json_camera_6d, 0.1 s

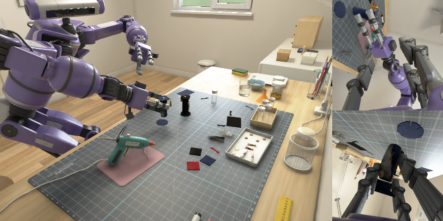R -16 -23 975, 77 22 60, -54 -28 80, 30. L -110 -206 1063, 14 63 -76, 43 -73 -53, 56. Camera 536, -2 -88 -47
{"right": {"position": [-0.016, -0.023, 0.975], "rotation": [-0.342, 0.935, 0.097, -0.538, -0.279, 0.795], "gripper": 0.030}, "left": {"position": [-0.110, -0.206, 1.063], "rotation": [0.892, 0.254, 0.373, 0.429, -0.734, -0.526], "gripper": 0.056}}

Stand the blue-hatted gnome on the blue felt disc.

{"right": {"position": [-0.023, -0.019, 0.996], "rotation": [-0.319, 0.946, 0.066, -0.602, -0.256, 0.756], "gripper": 0.026}, "left": {"position": [-0.110, -0.206, 1.063], "rotation": [0.892, 0.254, 0.373, 0.429, -0.734, -0.526], "gripper": 0.056}}
